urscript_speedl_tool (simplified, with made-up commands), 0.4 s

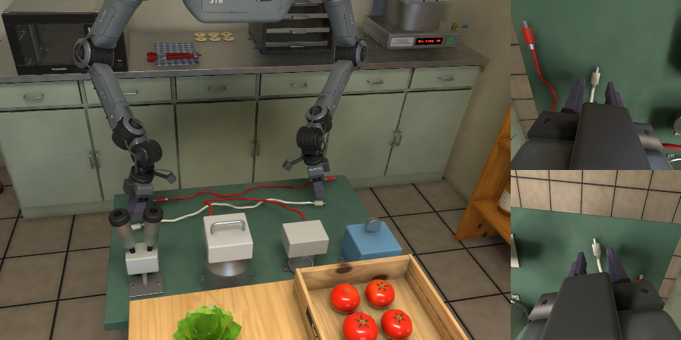R -327 898 1032, -23 96 -12, -46 0 89, 40. L 256 898 1180, 26 97 0, 0 0 -100, 40. Base. Camera 966, 3 57 82, 100 -5 0

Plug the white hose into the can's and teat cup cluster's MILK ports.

right: speedl(in_tool([-0.003, 0.001, 0.008, 0.00, 0.00, 0.00]), a=5)
right: rq_move(146)
left: speedl(in_tool([-0.002, -0.001, 0.006, 0.00, 0.00, -0.01]), a=5)
left: rq_move(146)
set_base([0.000, 0.000, 0.000])
